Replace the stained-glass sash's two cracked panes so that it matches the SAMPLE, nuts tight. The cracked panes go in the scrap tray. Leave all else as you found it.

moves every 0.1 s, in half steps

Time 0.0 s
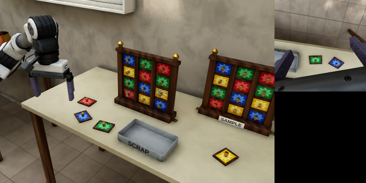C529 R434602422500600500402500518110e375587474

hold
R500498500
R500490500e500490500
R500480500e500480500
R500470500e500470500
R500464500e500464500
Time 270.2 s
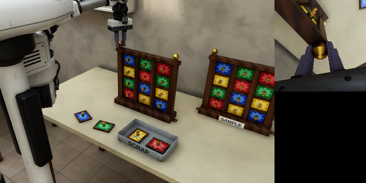C529 R482595535500600500410500457026e412554481

R499504499499608501500
R497504497499610501500e499512504
R497504497499610501500
R497504497499608501500e500512503
R497504497499608501500
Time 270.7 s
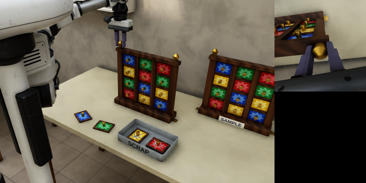C529 R483595535500600500416500554026e413557482

R497504497499608501500e499510501
R497504497499610501500
R496504499499610501500e499508501
R496504499500608500500
R496504499501608501500e499502501
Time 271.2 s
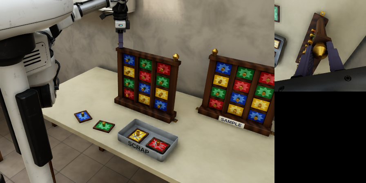C529 R483595535501600500492500600026e413560483

R496504499500608503500e494490495
R496504499500608500500e494492497
R497504500500608500500
R497504500500610500500e499508501
R497504500500610500500
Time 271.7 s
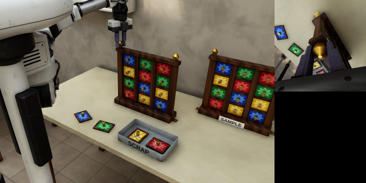C529 R483595535501600500586500551026e413559482

R497504500500608500500e499508501
R497504500500608500500e496490496
R497504500500608500500e496486496
R497504500500608500500
R497504500500602500500e500506503
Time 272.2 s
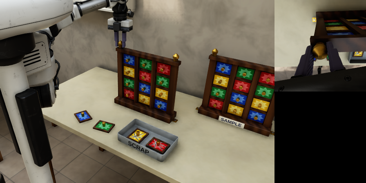C529 R482595535500600500593500463026e413559482

R497504500500564500500
hold
R499504501500504500500
hold
hold
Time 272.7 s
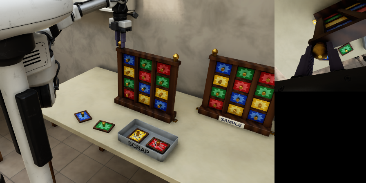C529 R482595535500600500572500430026e413559482

R497506500500500500510
hold
hold
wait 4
R500502500
R501498499500492500500
